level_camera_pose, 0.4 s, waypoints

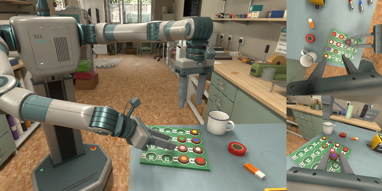R 94 405 516, 79 53 30, 35 0 -94, 37. L 176 287 596, 0 100 0, -94 0 -35, 64. Camera 473, 0 40 92, 100 0 0
R523601379579553530535500406037 L544572399500600500406500465064

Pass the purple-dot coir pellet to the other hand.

R521609375579553530535500406032 L544572399500600500407500464064
